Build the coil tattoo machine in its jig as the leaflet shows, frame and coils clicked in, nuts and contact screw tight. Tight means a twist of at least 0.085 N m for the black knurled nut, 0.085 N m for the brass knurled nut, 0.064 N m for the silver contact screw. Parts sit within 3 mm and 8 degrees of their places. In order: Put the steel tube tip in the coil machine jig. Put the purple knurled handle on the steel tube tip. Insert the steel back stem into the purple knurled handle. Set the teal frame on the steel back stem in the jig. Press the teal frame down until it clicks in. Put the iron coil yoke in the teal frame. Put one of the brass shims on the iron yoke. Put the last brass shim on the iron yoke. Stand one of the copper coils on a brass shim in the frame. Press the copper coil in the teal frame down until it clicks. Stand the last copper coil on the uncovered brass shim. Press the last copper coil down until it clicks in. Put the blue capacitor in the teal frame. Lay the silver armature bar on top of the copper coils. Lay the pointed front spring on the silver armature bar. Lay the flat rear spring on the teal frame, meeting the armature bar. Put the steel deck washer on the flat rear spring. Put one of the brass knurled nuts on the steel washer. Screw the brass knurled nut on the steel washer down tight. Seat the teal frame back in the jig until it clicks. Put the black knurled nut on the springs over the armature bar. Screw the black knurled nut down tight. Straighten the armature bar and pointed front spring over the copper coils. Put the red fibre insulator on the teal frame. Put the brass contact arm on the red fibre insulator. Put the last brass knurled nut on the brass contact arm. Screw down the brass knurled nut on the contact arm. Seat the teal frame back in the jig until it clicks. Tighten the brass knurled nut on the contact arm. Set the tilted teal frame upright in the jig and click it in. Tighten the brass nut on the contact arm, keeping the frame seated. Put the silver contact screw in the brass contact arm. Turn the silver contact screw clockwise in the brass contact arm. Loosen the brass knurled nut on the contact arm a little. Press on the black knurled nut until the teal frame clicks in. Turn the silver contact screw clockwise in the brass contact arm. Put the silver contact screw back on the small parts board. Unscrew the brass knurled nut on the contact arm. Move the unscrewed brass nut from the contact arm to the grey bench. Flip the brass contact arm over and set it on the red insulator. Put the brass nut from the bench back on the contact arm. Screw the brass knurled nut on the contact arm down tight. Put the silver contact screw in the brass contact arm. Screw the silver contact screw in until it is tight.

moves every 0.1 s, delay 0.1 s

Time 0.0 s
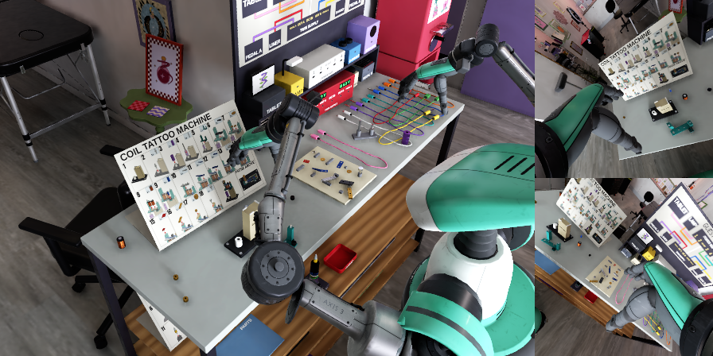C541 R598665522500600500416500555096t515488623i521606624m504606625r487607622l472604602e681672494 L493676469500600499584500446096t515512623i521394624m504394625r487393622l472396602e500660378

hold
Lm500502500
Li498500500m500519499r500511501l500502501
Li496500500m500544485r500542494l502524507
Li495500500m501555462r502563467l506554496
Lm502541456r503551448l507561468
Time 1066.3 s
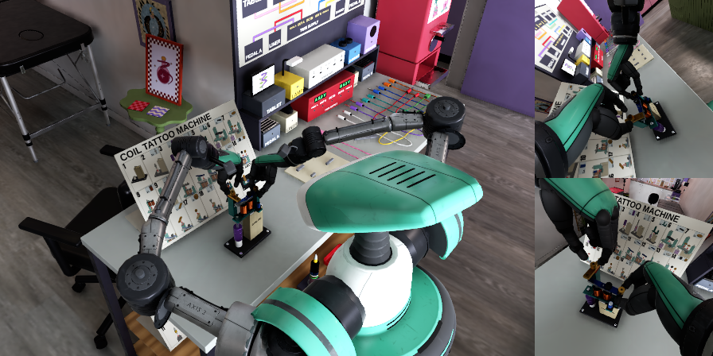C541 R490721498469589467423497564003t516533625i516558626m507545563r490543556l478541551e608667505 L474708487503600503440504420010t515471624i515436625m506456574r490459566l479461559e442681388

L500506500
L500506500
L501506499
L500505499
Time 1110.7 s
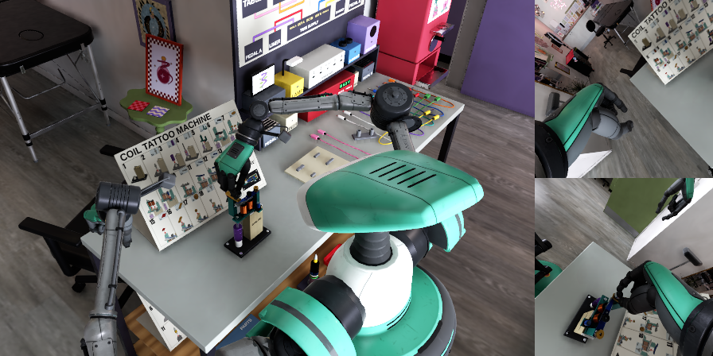C541 R477710484499600496434496425001t510535624i521557626m507545572r490541565l479540557e574658507 L421687422500600499562499421010t515471624i515436626m507456574r490460566l479461559e442675327

Rt508507498i497494498
Ri498494498
Rt504499500i498502500
Rt503496500i498504500
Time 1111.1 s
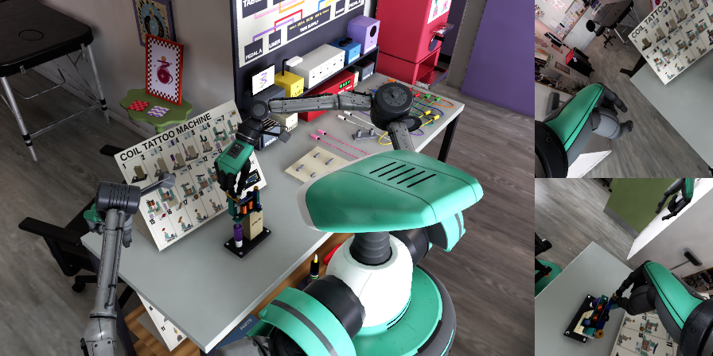C541 R477710484499600496434496425002t514534624i517558626m507545572r490541565l479540557e574658507 L421687423500600499562499421010t515471624i515436626m507456574r490460566l479461559e442675327

Rt502494500i499506500
Rt499496500i501505500
Rt493499500i506502500
Rt489503499i511497500
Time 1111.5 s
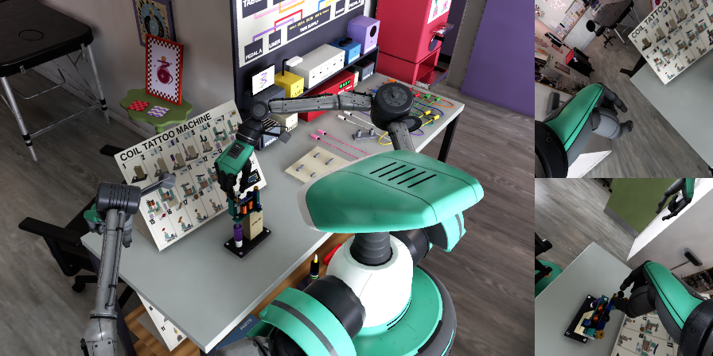C541 R477710484499600496434496425010t515529624i516564626m507545572r490541565l479540557e574658507 L421687422500600499562499421010t515471624i515436626m507456574r490460566l479461559e442675327

Rt488507499i512494500
Rt493507500i507493500
Rt500508500i500493499
Rt505508499i495491498
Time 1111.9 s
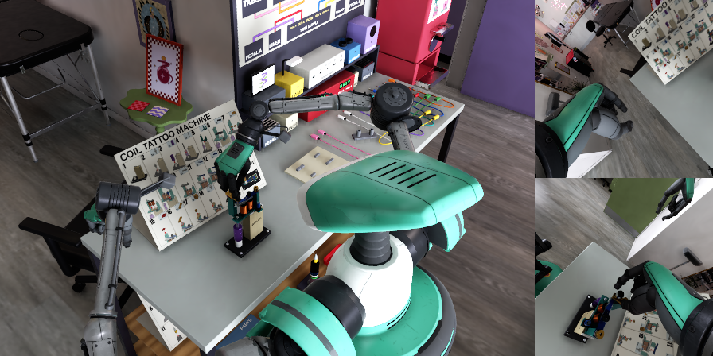C541 R477710484499600496434496425001t502535624i529558626m507545572r490541565l479540557e574658507 L421687423500600499562499421010t515471624i515436626m507456574r490460566l479461559e442675327

Rt507509499i494491498
Rt507504500i496495499
hold
Rt508503499i497496498
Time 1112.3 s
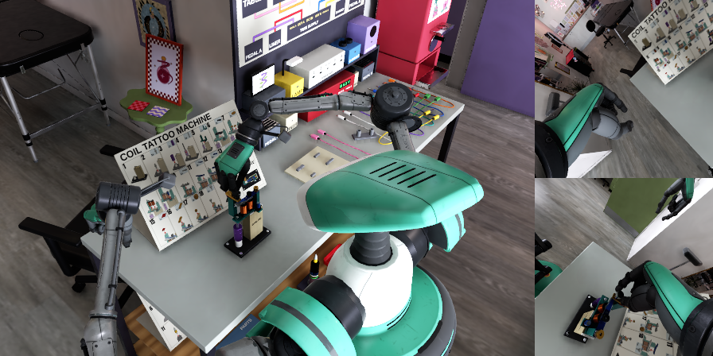C541 R477710484499600496434496425000t505538624i524555626m507545572r490541565l479540557e574658507 L421687422500600499562499421010t515471624i515436626m507456574r490460566l479461559e442675327

Rt508504498i496495497
Rt509504498i496495497
Ri496495497
Rt507506498i496494498
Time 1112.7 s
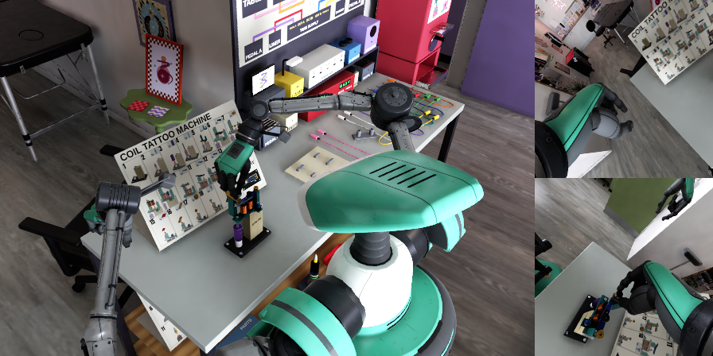C541 R477710484499600496434496425001t510535624i521557626m507545572r490541565l479540557e574658507 L421687423500600499562499421010t515471624i515436626m507456574r490460566l479461559e442675327

Rt507507498
Rt506508497
Rt503498500i499503500
Rt502495500i499506500
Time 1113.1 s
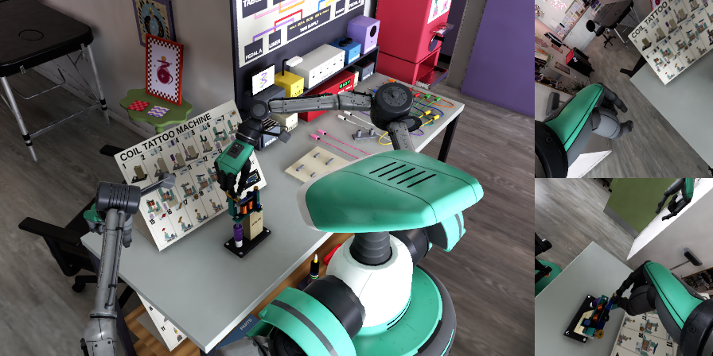C541 R477710484499600496434496425002t514534624i516558626m507545572r490541565l479540557e574658507 L421687423500600499562499421010t515471624i515436626m507456574r490460566l479461559e442675327

Rt501495500
Rt496497500i504503500
Rt490501500i509499500
Rt487505500i512495500
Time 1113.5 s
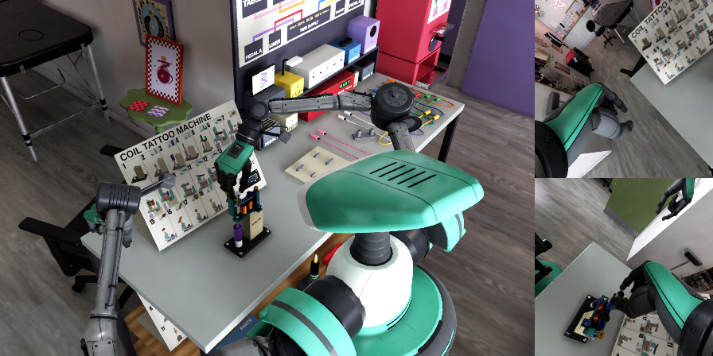C541 R477710484499600496434496425010t513529624i518563626m507545572r490541565l479540557e574658507 L421687422500600499562499421010t515471624i515436626m507456574r490460566l479461559e442675327

Rt491507500i509493500
Rt497507499i503493499
Rt504508499i497492498
Rt507509499i495491498
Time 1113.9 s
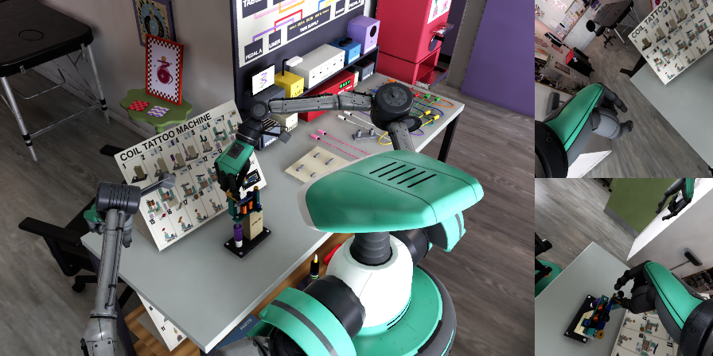C541 R477710484499600496434496425000t503536624i528556625m507545572r490541565l479540557e574658507 L421687422500600499562499421010t515471624i515436626m507456574r490460566l479461559e442675327

Rt508505500i496494499
Ri497495499
Ri496496498
Rt507504498i495495497
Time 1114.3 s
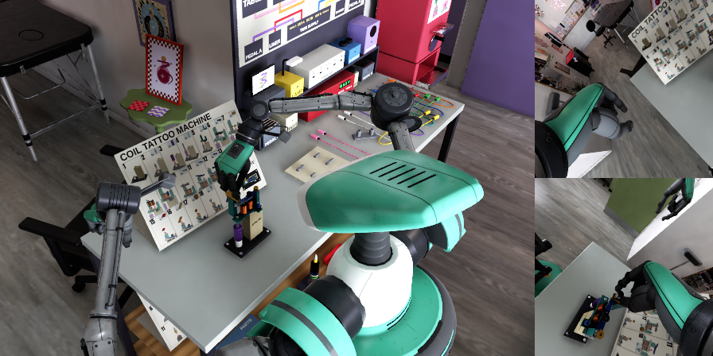C541 R477710484499600496434496425000t506538624i525555626m507545572r490541565l479540557e574658507 L421687422500600499562499421010t515471624i515436626m507456574r490460566l479461559e442675327

Rt508504498i495495497
Rt509505498i496495498
Rt508506498i496494498
Rt507507498i496494498
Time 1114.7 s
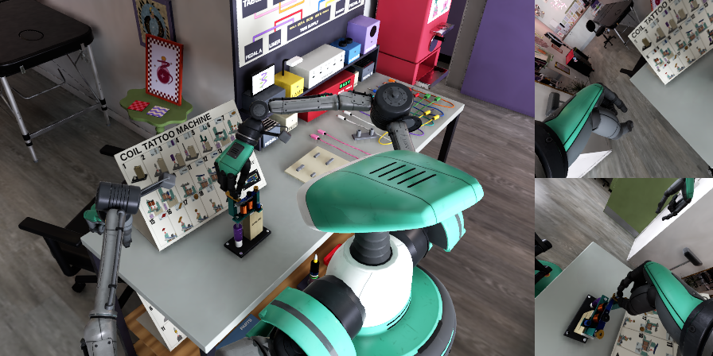C541 R477710484499600496434496425002t511535624i520558626m507545572r490541565l479540557e574658507 L421687423500600499562499421010t515471624i515436626m507456574r490460566l479461559e442675327

Rt506507497
Rt502499500i498501500
Rt501496500i499505500
Rt501495500i499506500
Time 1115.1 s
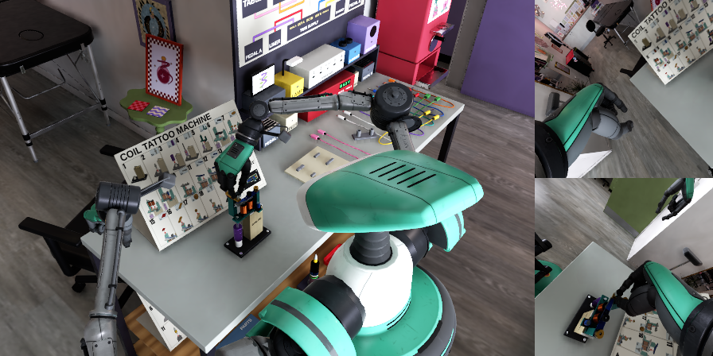C541 R477710484499600496434496425005t515532624i515560626m507545572r490541565l479540557e574658507 L421687423500600499562499421010t515471624i515436626m507456574r490460566l479461559e442675327

Rt498496500i502504500
Rt492499500i507501500
Rt488504500i512496500
Rt488507500i511494500
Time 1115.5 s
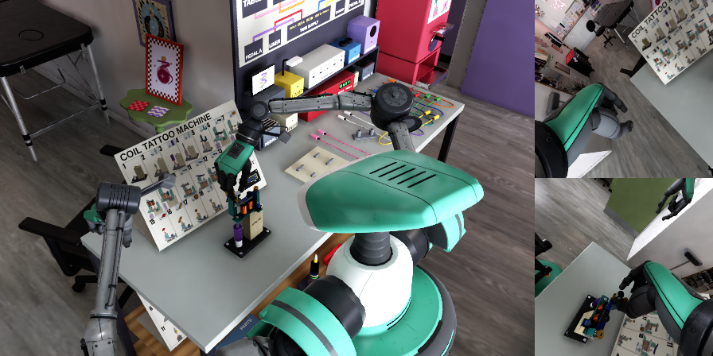C541 R477710484499600496434496425010t510529624i520563626m507545572r490541565l479540557e574658507 L421687422500600499562499421010t515471624i515436626m507456574r490460566l479461559e442675327

Rt494507499i506493499
Rt501508499i499492498
Rt507509499i495491498
Rt508508499i495492498
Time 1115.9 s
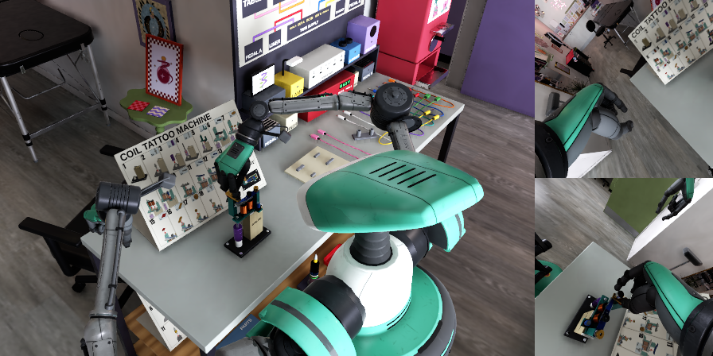C541 R477710484499600496434496425000t503538623i527555625m507545572r490541565l479540557e574658507 L421687422500600499562499421010t515471624i515436626m507456574r490460566l479461559e442675327

Rt507504500i496495499
Rt507503499i497496498
Rt507503499i496496498
Rt508504499
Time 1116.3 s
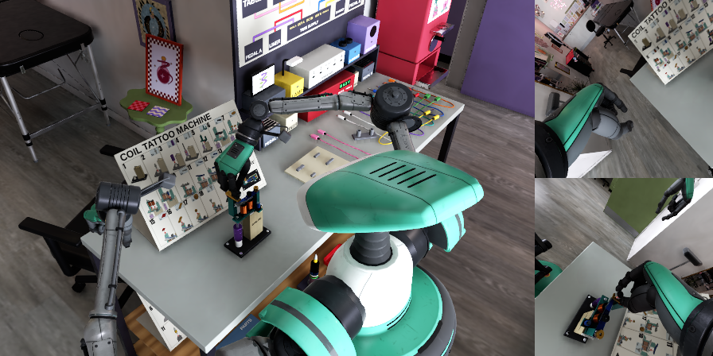C541 R477710484499600496434496425000t506537624i524555626m507545572r490541565l479540557e574658507 L421687422500600499562499421010t515471624i515436626m507456574r490460566l479461559e442675327

Rt508505498i496495497
Rt508506498i496495498
Rt508506498i496494498
Rt507507498
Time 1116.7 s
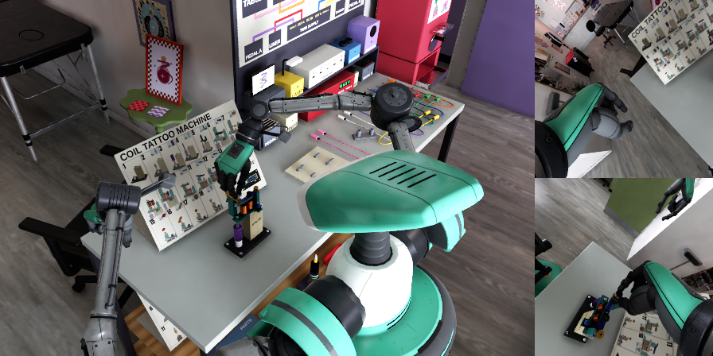C541 R477710484499600496434496425001t511535624i519558626m507545572r490541565l479540557e574658507 L421687423500600499562499421010t515471624i515436626m507456574r490460566l479461559e442675327

Ri499493498
Rt503497500i499503500
Rt502494500i498506500
Rt500495500i500506500
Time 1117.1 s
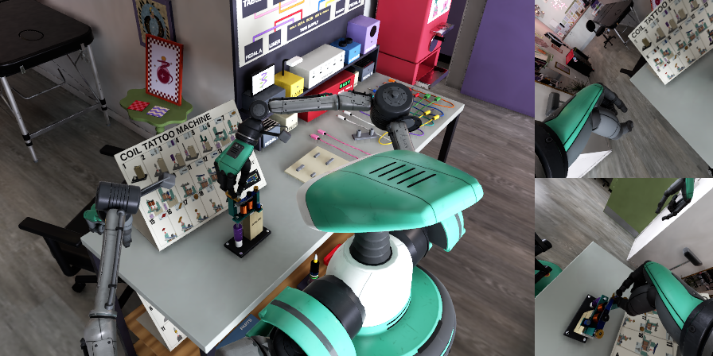C541 R477710484499600496434496425004t515533624i516560626m507545572r490541565l479540557e574658507 L421687423500600499562499421010t515471624i515436626m507456574r490460566l479461559e442675327

Rt495498500i505503500
Rt489502500i510498500
Rt488506500i512494500
Rt492507500i508493500
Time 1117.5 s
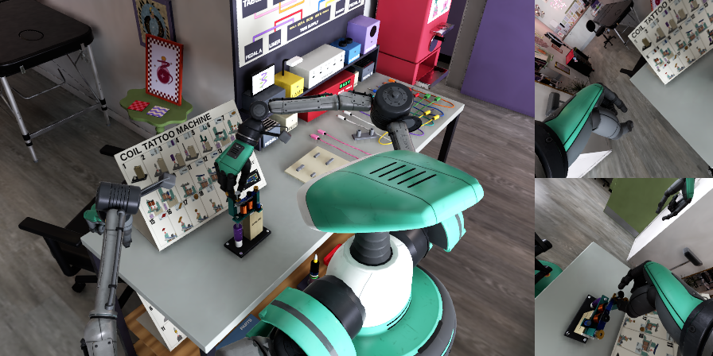C541 R477710484499600496434496425008t507530624i523562626m507545572r490541565l479540557e574658507 L421687422500600499562499421010t515471624i515436626m507456574r490460566l479461559e442675327

Rt499508499i502493499
Rt505508499i496492498
Rt507509499i494491498
Rt507504500i496495499
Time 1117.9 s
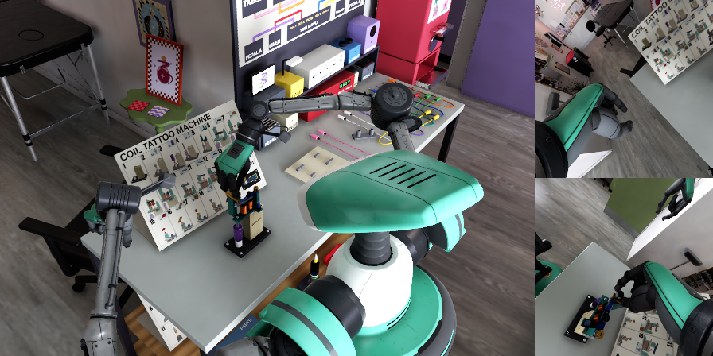C541 R477710484499600496434496425000t505539624i526554625m507545572r490541565l479540557e574658507 L421687422500600499562499421010t515471624i515436626m507456574r490460566l479461559e442675327

hold
Rt507503499i497496498
Rt507504498i496496497
Rt508505498i495495497
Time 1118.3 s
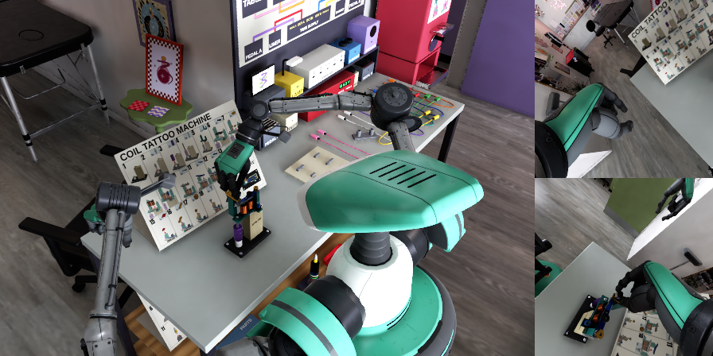C541 R477710484499600496434496425000t507537624i524556626m507545572r490541565l479540557e574658507 L421687422500600499562499421010t515471624i515436626m507456574r490460566l479461559e442675327

Rt508505498i495495498
Rt508506498i496494498
Rt507507498i497494498
Rt506507498
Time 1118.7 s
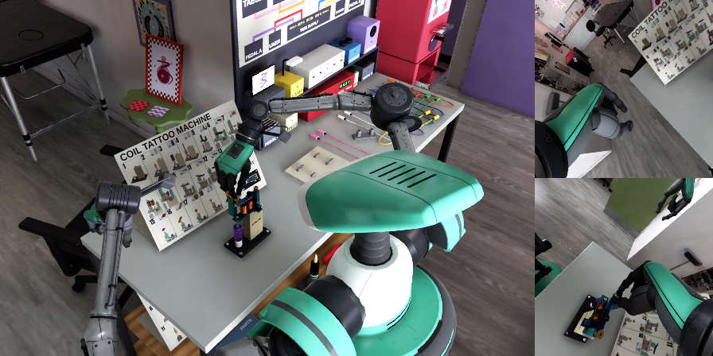C541 R477710484499600496434496425002t513534624i517558626m507545572r490541565l479540557e574658507 L421687423500600499562499421010t515471624i515436626m507456574r490460566l479461559e442675327

Rt503498500i499502500
Rt502495500i499505500
Rt501495500i499506500
Rt497497500i503504500
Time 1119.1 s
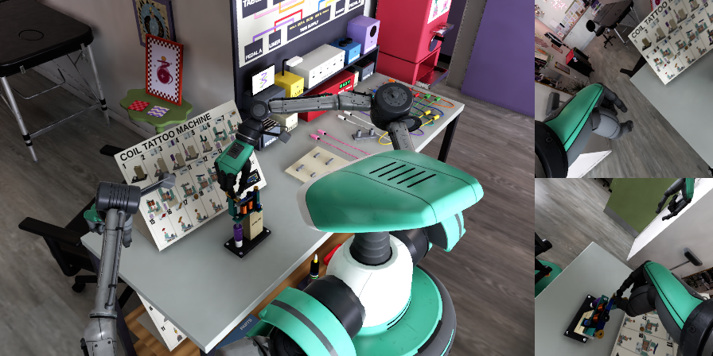C541 R477710484499600496434496425007t516531624i515561625m507545572r490541565l479540557e574658507 L421687423500600499562499421010t515471624i515436626m507456574r490460566l479461559e442675327

Rt491500500i509500500
Rt487505500i512496500
Rt489507500i510494500
Rt496508499i504493499
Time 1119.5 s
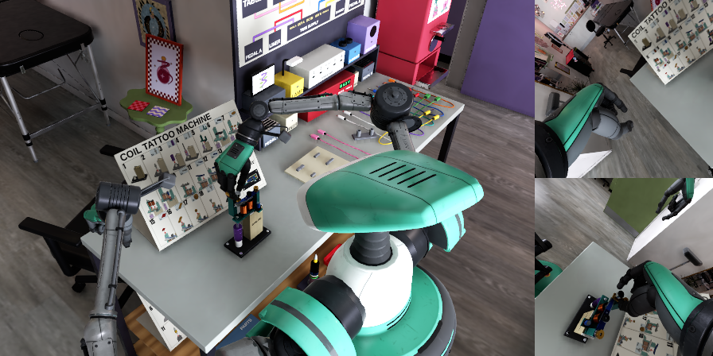C541 R477710484499600496434496425007t505531624i526561626m507545572r490541565l479540557e574658507 L421687423500600499562499421010t515471624i515436626m507456574r490460566l479461559e442675327

Rt503508499i498492499
Rt507509499i495491498
Rt508505500
Ri496495499
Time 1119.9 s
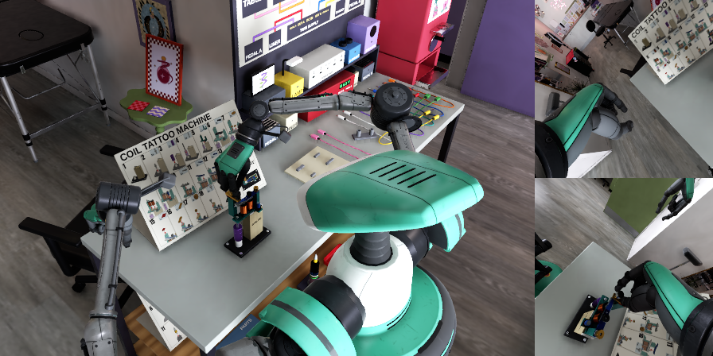C541 R477710484499600496434496425000t505539624i526554625m507545572r490541565l479540557e574658507 L421687422500600499562499421010t515471624i515436626m507456574r490460566l479461559e442675327

Rt507503499
Rt507504499i496495498
Rt508504498i496495497
Rt508505498i495495497
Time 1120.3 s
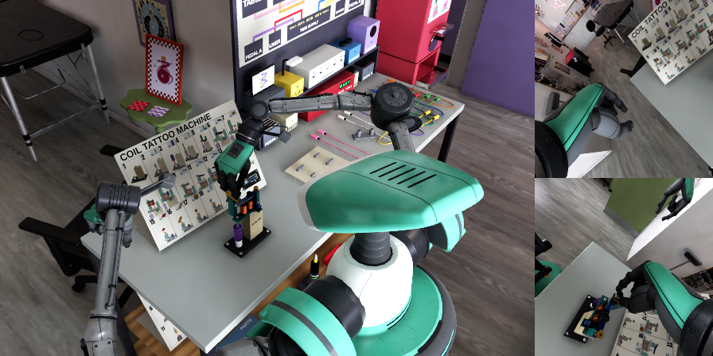C541 R477710484499600496434496425000t508536624i523556626m507545572r490541565l479540557e574658507 L421687422500600499562499421010t515471624i515436626m507456574r490460566l479461559e442675327

Rt508506497
Rt507507497i496494497
Rt507507498i498494498
Rt503499500i498502500
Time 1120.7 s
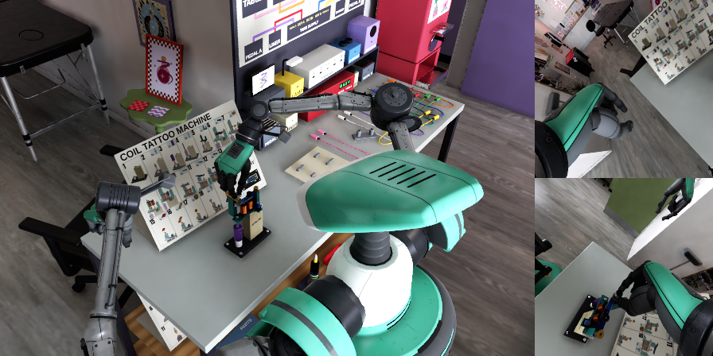C541 R477710484499600496434496425002t513534624i517558625m507545572r490541565l479540557e574658507 L421687423500600499562499421010t515471624i515436626m507456574r490460566l479461559e442675327

Rt502497500i499504500
R501500499t502495500i499506500
Rt499496500i501504500
Rt493499500i506502500
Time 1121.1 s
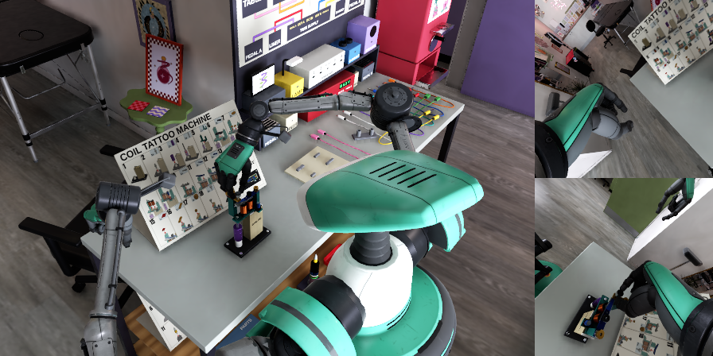C541 R477710484499600496434496425008t516530624i515563625m507545572r490541565l479540557e574658507 L421687422500600499562499421010t515471624i515436626m507456574r490460566l479461559e442675327

Rt488503500i511497500
Rt488506500i512494500
Rt493507500i507493500
Rt500508499i500493499
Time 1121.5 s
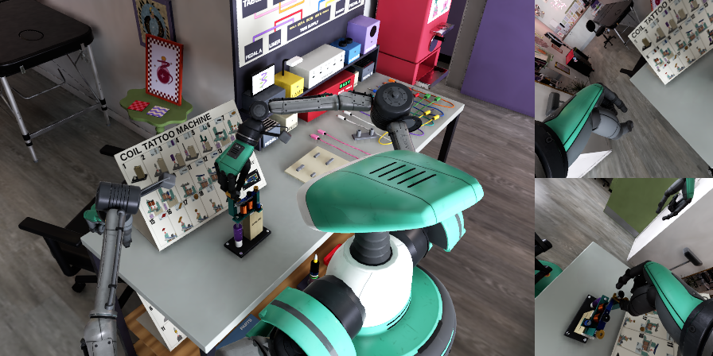C541 R477710484499600496434496425004t503533624i528560626m507545572r490541565l479540557e574658507 L421687423500600499562499421010t515471624i515436626m507456574r490460566l479461559e442675327

Rt506509499i495491498
Rt508509499i495491498
Rt507504500i496495499
hold
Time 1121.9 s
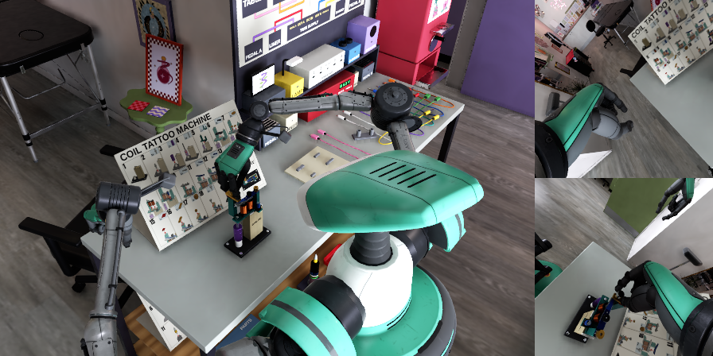C541 R477710484499600496434496425000t505539624i526554626m507545572r490541565l479540557e574658507 L421687422500600499562499421010t515471624i515436626m507456574r490460566l479461559e442675327

Rt507503499i496496498
Rt508504498i496496497
Rt509505498i496495497
Rt509506498i496495498
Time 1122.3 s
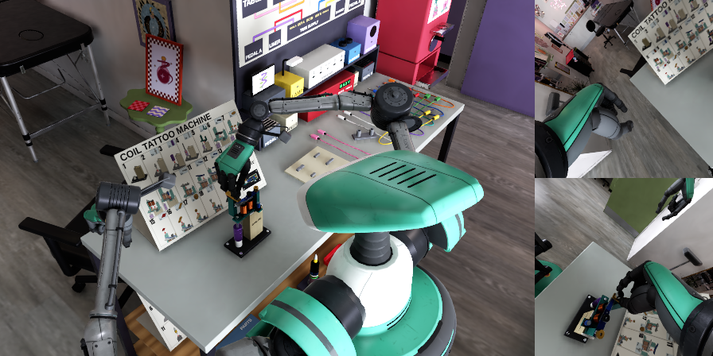C541 R477710484499600496434496425000t508535624i522557626m507545572r490541565l479540557e574658507 L421687422500600499562499421010t515471624i515436626m507456574r490460566l479461559e442675327

Rt508507498i496494498
Ri497493498
Rt505508497
Rt502498500i498502500
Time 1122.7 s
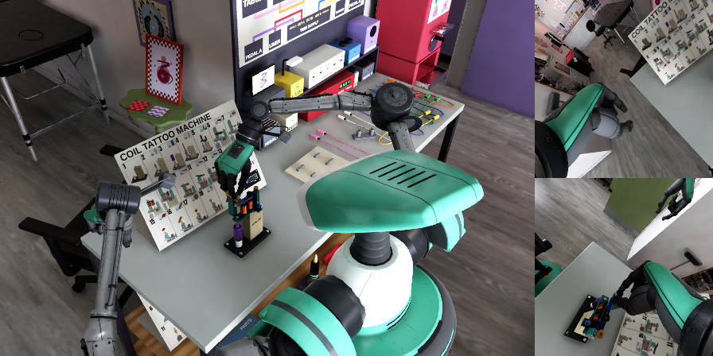C541 R477710484499600496434496425003t514534624i516559626m507545572r490541565l479540557e574658507 L421687423500600499562499421010t515471624i515436626m507456574r490460566l479461559e442675327

Rt502495500i499505500
Rt500495500
Rt495497500i504503500
Rt490501500i509499500
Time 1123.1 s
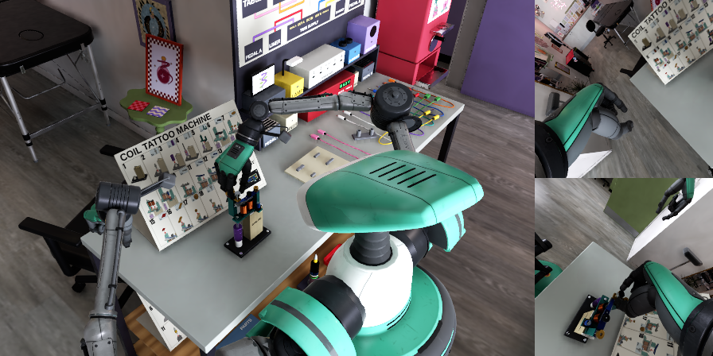C541 R477710484499600496434496425009t515530624i516563626m507545572r490541565l479540557e574658507 L421687422500600499562499421010t515471624i515436626m507456574r490460566l479461559e442675327

Rt488505500i512495500
Rt491507500i509493500
Rt497507499i503493499
Rt503508499i497492498
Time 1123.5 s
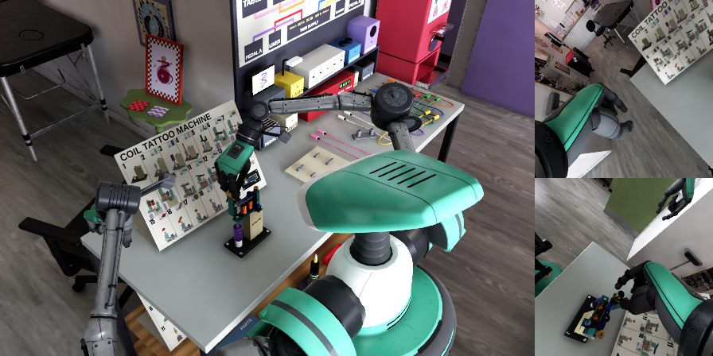C541 R477710484499600496434496425002t502534624i528558626m507545572r490541565l479540557e574658507 L421687423500600499562499421010t515471624i515436626m507456574r490460566l479461559e442675327

Rt507509499i495491498
Rt508505500i496495499
hold
Rt507504499i496496498
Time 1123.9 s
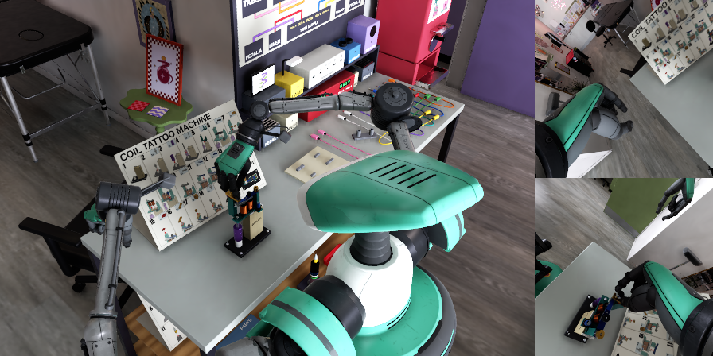C541 R477710484499600496434496425000t505538624i525555626m507545572r490541565l479540557e574658507 L421687422500600499562499421010t515471624i515436626m507456574r490460566l479461559e442675327

Rt508504498
Rt508505498i495495497
Rt508505498i495494497
Rt508506498
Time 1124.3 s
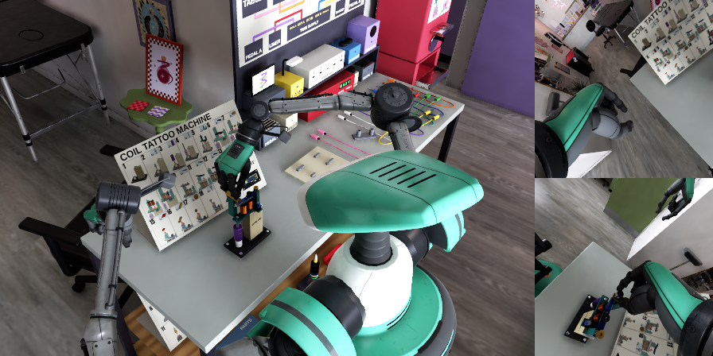C541 R477710484499600496434496425002t510535624i520558626m507545572r490541565l479540557e574658507 L421687422500600499562499421010t515471624i515436626m507456574r490460566l479461559e442675327

Rt507507497i497493497
Rt506508498i498493498
Rt502499500i498502500
Rt501496500i499505500
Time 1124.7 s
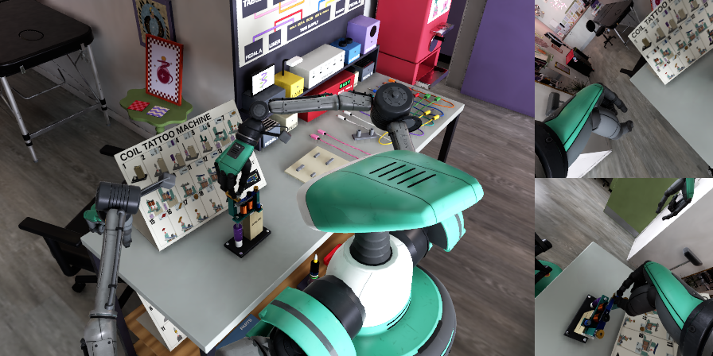C541 R477710484499600496434496425003t515534624i516558626m507545572r490541565l479540557e574658507 L421687423500600499562499421010t515471624i515436626m507456574r490460566l479461559e442675327

Rt501495500i499506500
Rt498497500i502504500
Rt492500500i507501500
Rt488504500i512496500
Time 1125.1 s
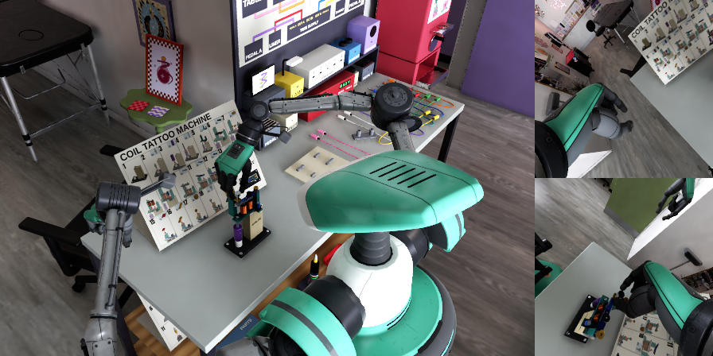C541 R477710484499600496434496425010t513529624i518564626m507545572r490541565l479540557e574658507 L421687422500600499562499421010t515471624i515436626m507456574r490460566l479461559e442675327

Rt488507500i511494500
Rt494507500i506493500
Rt501508499i499492499
Rt507509499i495491498
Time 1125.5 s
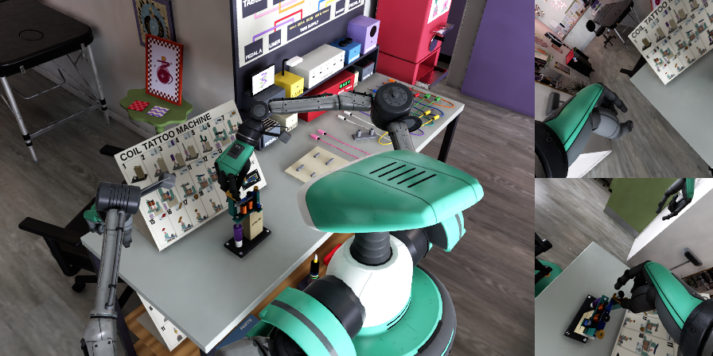C541 R478710484499600496434496425001t502535624i529557626m507545572r490541565l479540557e574658507 L421687422500600499562499421010t515471624i515436626m507456574r490460566l479461559e442675327

Rt508509499i495492498
Rt507504500i496495499
Ri497496498
Rt508503499i496495498
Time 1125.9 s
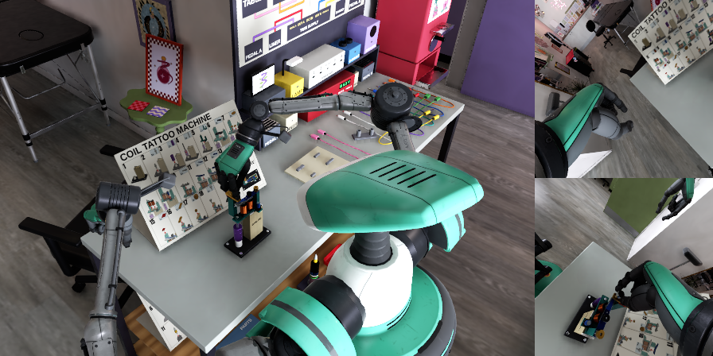C541 R477710484499600496434496425000t505538624i525555626m507545572r490541565l479540557e574658507 L421687422500600499562499421010t515471624i515436626m507456574r490460566l479461559e442675327

Rt508504498i496495497
Rt509505497i496495497
Rt509506497i496495497
Ri496494498
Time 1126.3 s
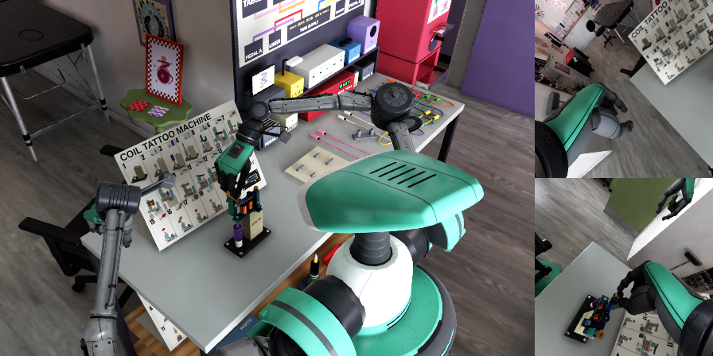C541 R477710484499600496434496425002t511535624i521558625m507545572r490541565l479540557e574658507 L421687422500600499562499421010t515471624i515436626m507456574r490460566l479461559e442675327

Rt506508498
Rt505508498
Rt502497500i499503500
Rt501495500i499506500
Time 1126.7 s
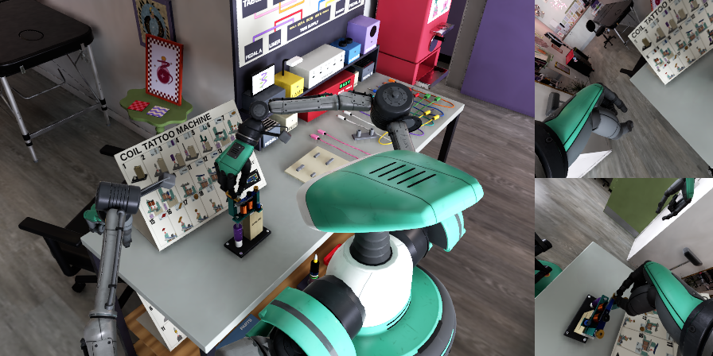C541 R477710484499600496434496425003t515534624i516559626m507545572r490541565l479540557e574658507 L421687423500600499562499421010t515471624i515436626m507456574r490460566l479461559e442675327

Rt499495500i500505500
Rt494498500i505503500
R500500500t489502500i510498500
Rt488506500i512494500
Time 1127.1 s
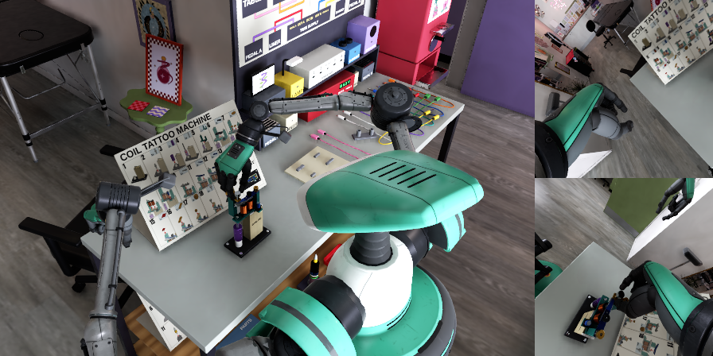C541 R478710484499600496434496425010t512529624i519564626m507545572r490541565l479540557e574658507 L421687422500600499562499421010t515471624i515436626m507456574r490460566l479461559e442675327

Rt492507500i508493500
Rt499508499i502493499
Rt505508499i496492498
Rt507509499i494491498
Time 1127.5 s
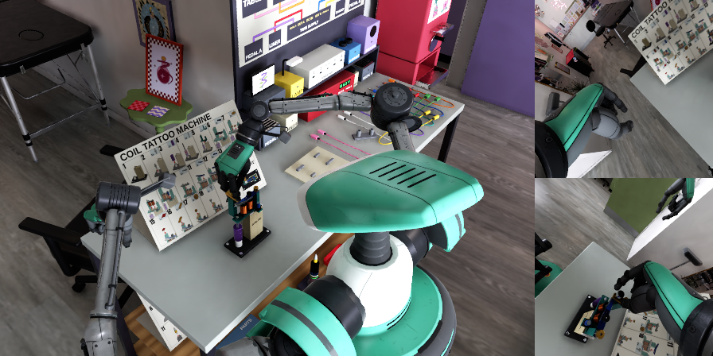C541 R477710484499600496434496425000t503537624i528556625m507545572r490541565l479540557e574658507 L421687423500600499562499421010t515471624i515436626m507456574r490460566l479461559e442675327

Rt507505500i496495499
Ri497495498
Rt508504499i497496498
Rt508504498i496495497
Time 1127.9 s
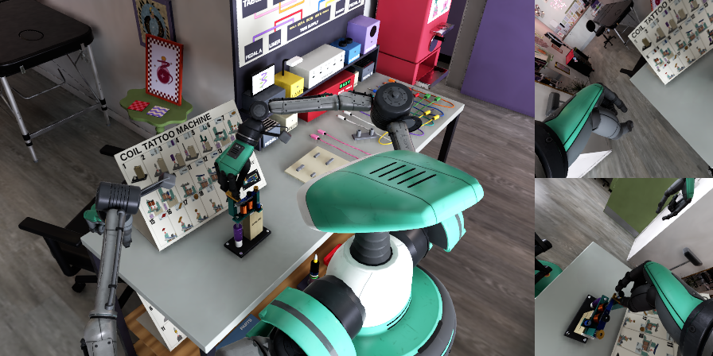C541 R477710484499600496434496425000t506538624i525555626m507545572r490541565l479540557e574658507 L421687422500600499562499421010t515471624i515436626m507456574r490460566l479461559e442675327

Rt508505498i495495498
Rt508505498
Rt508507498i496494498
Ri497493497
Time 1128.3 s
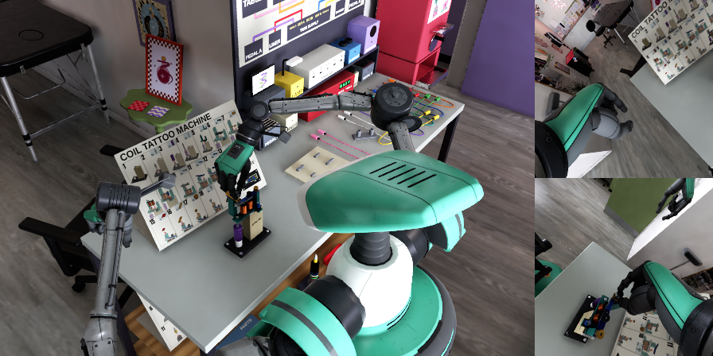C541 R477710484499600496434496425002t512535624i519558626m507545572r490541565l479540557e574658507 L421687422500600499562499421010t515471624i515436626m507456574r490460566l479461559e442675327

Rt506508497
Rt502498500i498502500
Rt502495500i499505500
Rt501495500i500505500
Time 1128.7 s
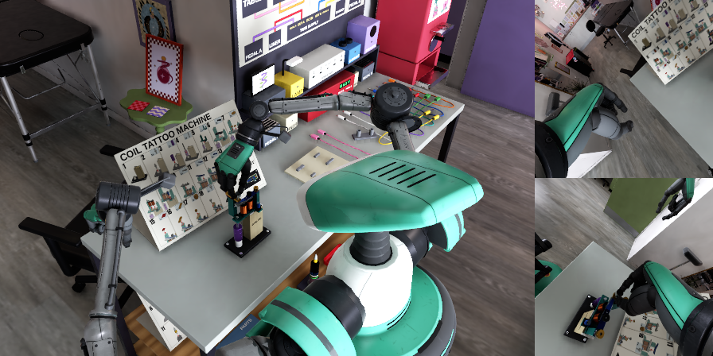C541 R477710484499600496434496425006t515532624i516560626m507545572r490541565l479540557e574658507 L421687423500600499562499421010t515471624i515436626m507456574r490460566l479461559e442675327

Rt497497500i503504500
Rt491501500i508500500
Rt487505500i511496500
Rt489507500i510494500
